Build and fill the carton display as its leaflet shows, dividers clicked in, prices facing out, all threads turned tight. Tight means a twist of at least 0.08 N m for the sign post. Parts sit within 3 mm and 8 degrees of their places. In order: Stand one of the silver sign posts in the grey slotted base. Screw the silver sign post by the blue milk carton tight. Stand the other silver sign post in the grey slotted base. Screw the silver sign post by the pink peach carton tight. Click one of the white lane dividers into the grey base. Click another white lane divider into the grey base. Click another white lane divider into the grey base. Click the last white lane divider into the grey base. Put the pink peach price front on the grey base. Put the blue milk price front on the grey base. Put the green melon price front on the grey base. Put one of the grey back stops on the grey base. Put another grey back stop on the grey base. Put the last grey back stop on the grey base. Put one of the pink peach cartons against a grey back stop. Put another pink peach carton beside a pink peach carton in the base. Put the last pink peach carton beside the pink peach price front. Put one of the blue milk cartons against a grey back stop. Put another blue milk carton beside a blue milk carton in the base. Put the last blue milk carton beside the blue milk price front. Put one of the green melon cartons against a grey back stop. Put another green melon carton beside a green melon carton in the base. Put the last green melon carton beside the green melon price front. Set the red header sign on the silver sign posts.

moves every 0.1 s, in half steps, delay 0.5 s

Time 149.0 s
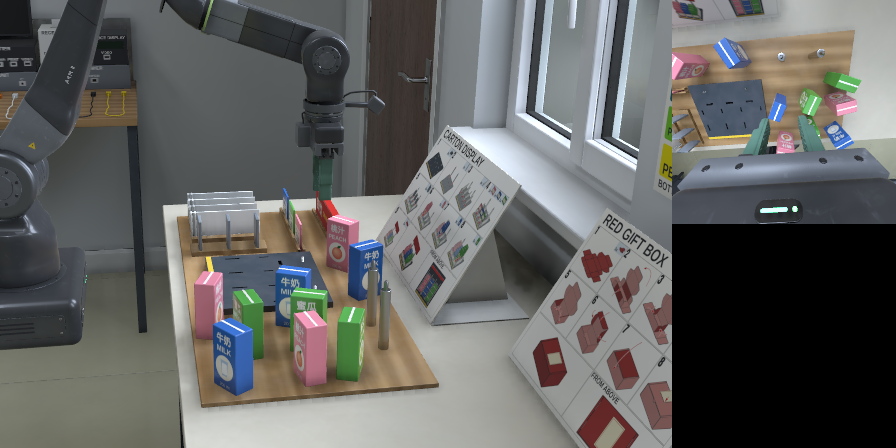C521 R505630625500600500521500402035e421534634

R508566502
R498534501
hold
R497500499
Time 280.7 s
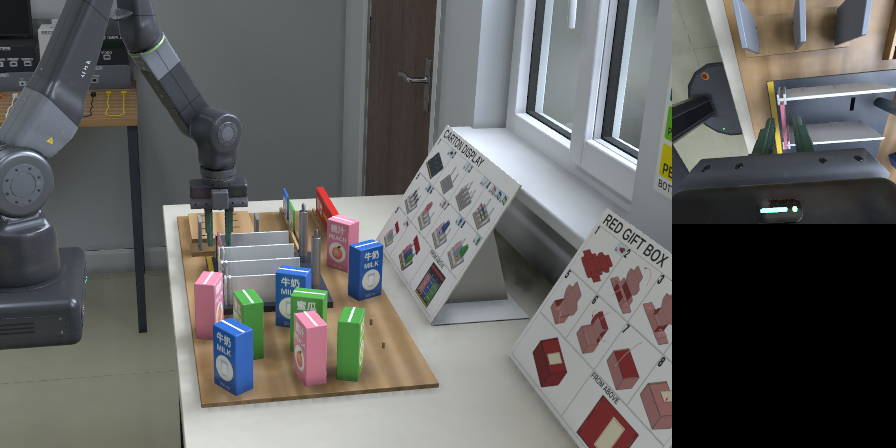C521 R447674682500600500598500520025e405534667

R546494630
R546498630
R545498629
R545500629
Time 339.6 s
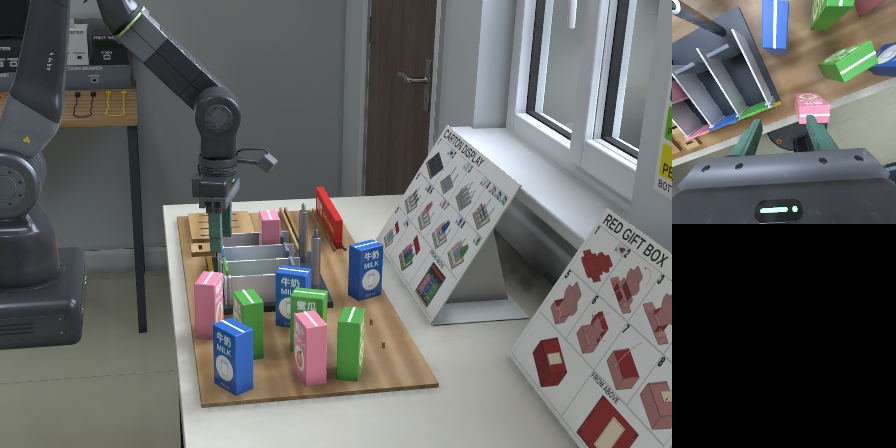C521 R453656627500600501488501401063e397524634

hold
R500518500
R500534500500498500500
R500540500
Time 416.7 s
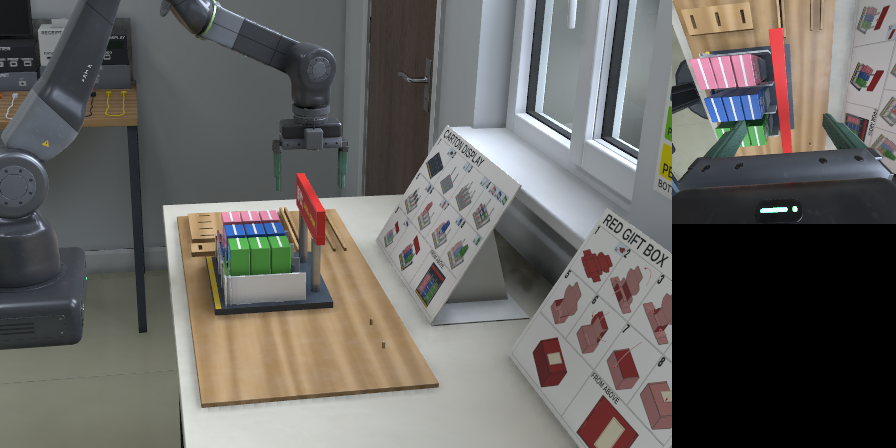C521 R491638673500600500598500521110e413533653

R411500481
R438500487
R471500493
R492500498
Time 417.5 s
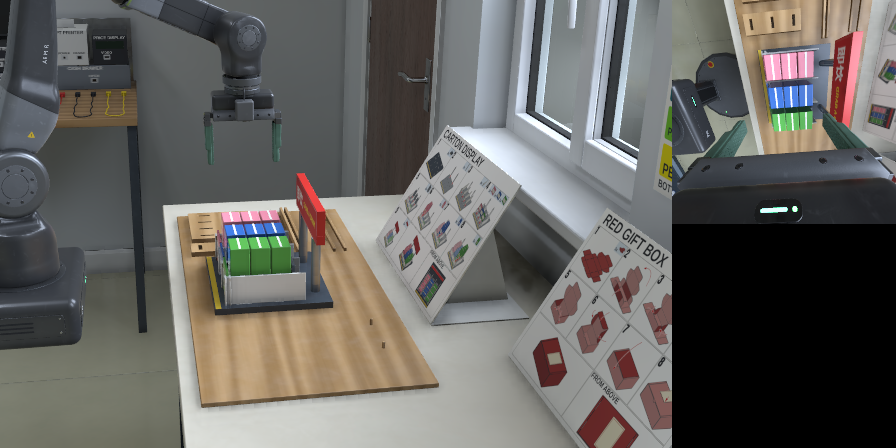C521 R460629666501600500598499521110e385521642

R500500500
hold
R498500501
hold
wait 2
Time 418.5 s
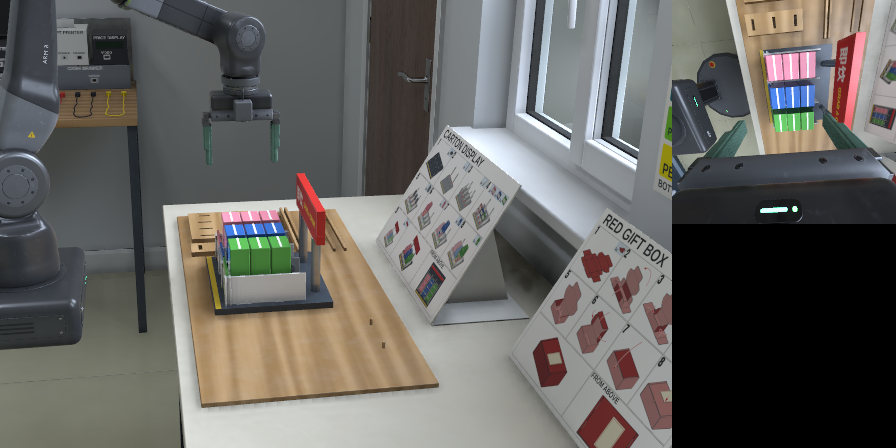C521 R460629667500600500598500521110e385521642

hold
hold
hold
hold
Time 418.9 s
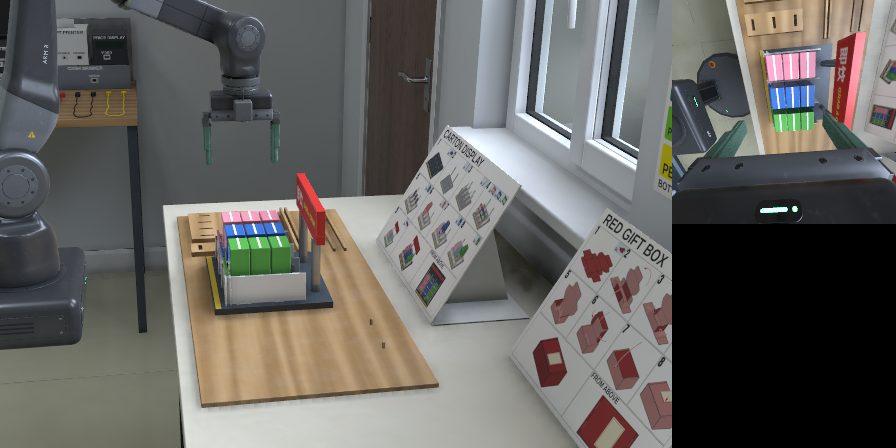C521 R460629667500600500598500521110e385521642

hold
hold
hold
hold
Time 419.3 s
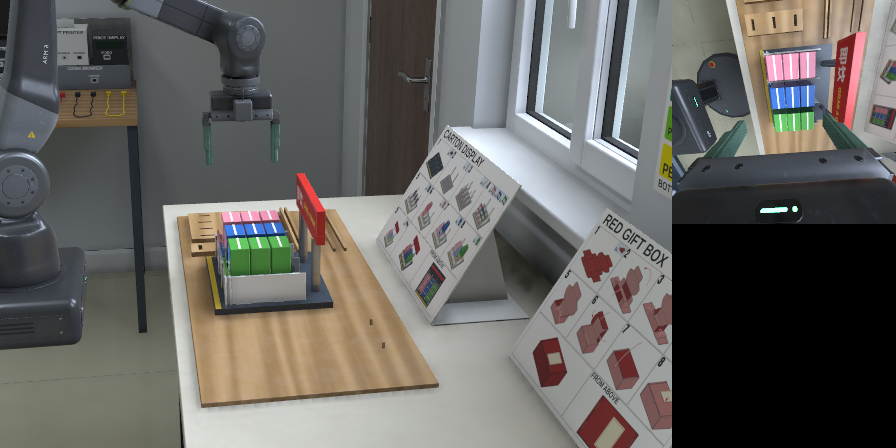C521 R460629667500600500598500521110e385521642

done
